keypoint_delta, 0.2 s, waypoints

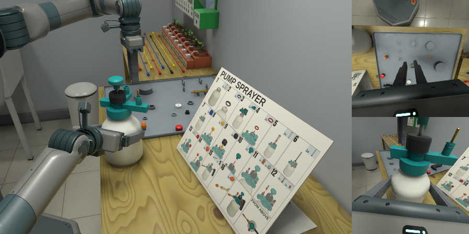R -167 500 755, 28 42 86, 95 0 -31, 117. L -159 442 1029, 0 100 0, -40 0 92, 23. Base. Camera 593, 0 51 86, 100 0 0

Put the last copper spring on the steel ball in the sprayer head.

R500500500509499497491500504 L487539564495499499506500505 B500500500
